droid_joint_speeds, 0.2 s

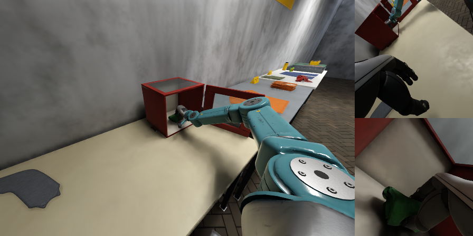R joints 97 73 -114 77 -23 -30 128, 656 -600 851, 59 -25 -77, 70 -30 64, 26, tips 11 20 125, 23 56 127, 4 64 128. L joints 75 51 -43 107 98 -88 -32, 488 205 934, 0 3 -100, -13 99 3, 48, tips 16 -15 124, 21 -78 125, 4 -78 125. Torso joints 194. Base. Head -48 32. Camera 178 -67 1269, 57 -63 -52, -74 -67 0

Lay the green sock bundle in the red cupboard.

[0.04, 0.17, 0.00, 0.28, 0.06, -0.11, -0.14, 0.13, 0.003, -0.060, -0.002, -0.007, 0.095, -0.015, 0.002, 0.038, -0.009, 0.00, 0.00, 0.00, 0.00, 0.00, 0.00, 0.00, 0.50, 0.000, 0.000, 0.000, 0.000, 0.000, 0.000, 0.000, 0.000, 0.000, 0.000, 0.000, 0.000, 0.00, 0.00, 0.00]
